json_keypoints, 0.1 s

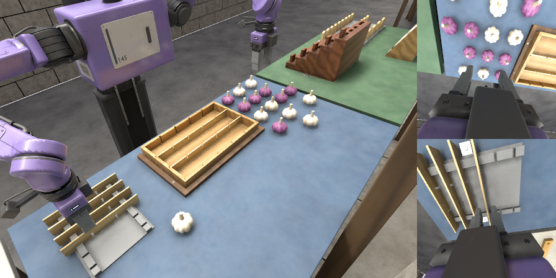R 492 -431 70, 0 0 -100, 100 1 0, 22. L 442 328 172, 0 0 -100, 2 -100 0, 60. Base. Camera 933 -426 582, -55 51 -66, 71 70 -5
{"right": {"points": [492.7, -431.1, 190.4, 471.6, -431.3, 70.4, 513.4, -430.8, 70.3]}, "left": {"points": [441.4, 328.2, 292.3, 442.3, 288.1, 172.3, 441.0, 368.1, 172.2]}, "base": [0.0, 0.0, 0.000]}

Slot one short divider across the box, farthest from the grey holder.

{"right": {"points": [492.6, -414.0, 180.2, 471.5, -414.4, 60.2, 513.2, -413.8, 60.1]}, "left": {"points": [441.4, 328.3, 292.2, 442.3, 288.2, 172.2, 441.1, 368.2, 172.2]}}
